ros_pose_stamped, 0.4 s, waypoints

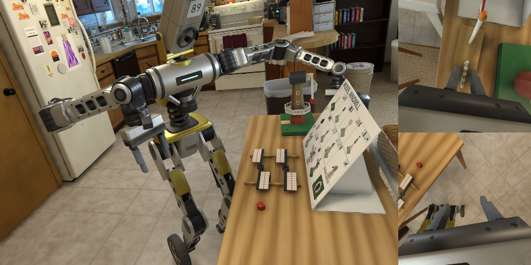R 423 -299 231, 15 9 -98, 21 -98 -5, 70. L 364 574 45, 28 -33 -90, -77 -64 0, 24. Base. Camera 1095 -478 624, -81 39 -43, 50 85 -16
right_pose: {position: {x: 0.4231, y: -0.2989, z: 0.2313}, orientation: {x: -0.991, y: -0.105, z: -0.081, w: 0.035}}
right_gripper: {position: 0.0701}
left_pose: {position: {x: 0.3639, y: 0.5739, z: 0.0450}, orientation: {x: 0.884, y: -0.412, z: 0.200, w: 0.091}}
left_gripper: {position: 0.0237}
base: {forward: 0.0000, left: 0.0000, turn_left: 0.000}

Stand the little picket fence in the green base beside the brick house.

right_pose: {position: {x: 0.4234, y: -0.2986, z: 0.2312}, orientation: {x: -0.991, y: -0.105, z: -0.081, w: 0.035}}
left_pose: {position: {x: 0.3643, y: 0.5743, z: 0.0451}, orientation: {x: 0.884, y: -0.412, z: 0.200, w: 0.093}}
left_gripper: {position: 0.0000}
